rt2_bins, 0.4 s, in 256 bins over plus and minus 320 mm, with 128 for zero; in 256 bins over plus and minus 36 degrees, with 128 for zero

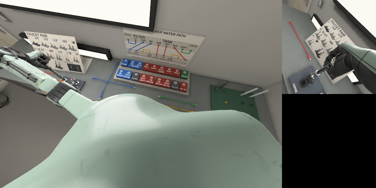R 751 474 1092, 5 -4 -100, 100 -6 5, 0, tips 6 46 148, 32 68 150, 8 54 88, -13 49 78. Base. Camera 86 -20 1641, 38 -14 -91, -34 -94 0

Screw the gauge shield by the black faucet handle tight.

0 128 128 128 128 128 128 235 132 124 128 125 131 128 128 128 128 128 128 128 128 128 128
